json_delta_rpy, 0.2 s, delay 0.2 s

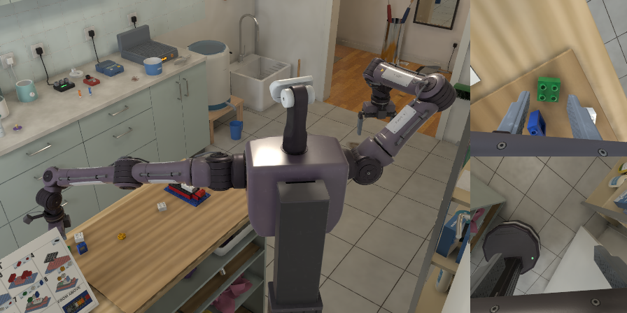R 422 -379 335, 0 0 -100, 0 -100 0, 110. L 169 815 65, 0 0 -100, 97 23 0, 46. Base. Camera -1078 221 1270, 82 -3 -56, -5 -100 -2

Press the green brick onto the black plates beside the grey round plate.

{"left": {"position": {"x": 0.5, "y": -0.1, "z": -11.7}}}
